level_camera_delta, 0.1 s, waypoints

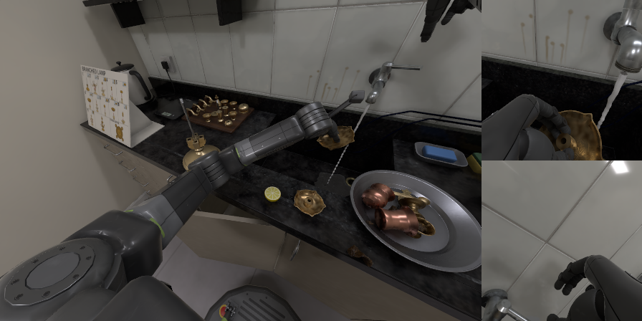R 429 88 466, 40 86 31, 69 -50 52, 34, tips 15 23 124, 24 71 125, 6 72 125, -10 40 66, -22 39 59. L 299 371 446, 65 76 -1, -1 0 -100, 16, tips 14 -31 124, 23 -61 125, 6 -62 125, -10 -43 56, -22 -42 51. Base. Head 30 38. Camera 446, -6 72 69, 100 8 0

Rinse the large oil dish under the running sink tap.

R500500500500500500501t500500500i500501500m500500499r500500499l501501499 L525499501501500500486t503476491i498515494m500512494r500500500l501501501 B500500500
